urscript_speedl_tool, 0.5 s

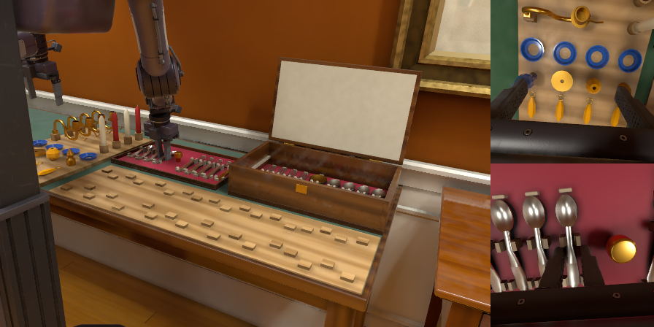R -256 476 1285, 6 99 11, 89 0 -45, 20. L -629 290 1268, 2 99 15, 90 5 -42, 110. Base. Camera 495, 2 36 93, 100 -5 0

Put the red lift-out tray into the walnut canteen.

speedl(in_tool([0.020, 0.026, -0.103, 0.00, 0.00, 0.00]), a=5) # right
rq_move(153) # right
speedl(in_tool([0.000, 0.000, 0.000, 0.00, 0.00, 0.00]), a=5) # left
rq_move(0) # left
set_base([0.000, 0.000, 0.000])
